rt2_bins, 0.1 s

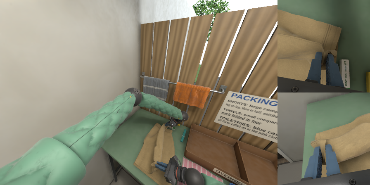R 495 -22 123, 31 83 -46, 94 -35 1, 10. L 878 -81 107, 20 54 -82, 94 -35 0, 10. Base. Camera 153 17 819, 86 22 -46, 25 -97 -1

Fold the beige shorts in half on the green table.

0 125 121 121 127 128 128 244 127 123 124 126 128 128 241 128 128 128
